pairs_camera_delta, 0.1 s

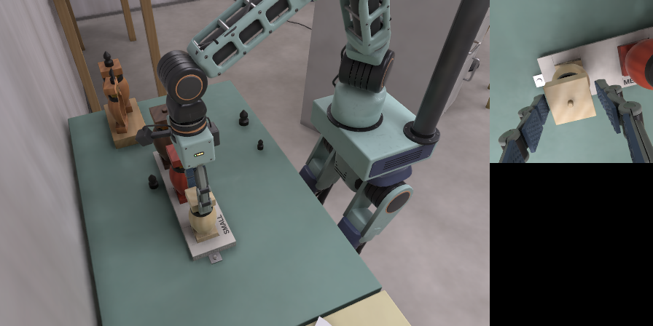R -98 62 810, 1 71 70, -40 -64 66, 64. Base. Camera 1673, 0 -71 -70

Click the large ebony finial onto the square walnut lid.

position x=+3 y=-22 z=-14 rotation rx=-0.1 ry=+0.0 rz=+0.0 grip=-13
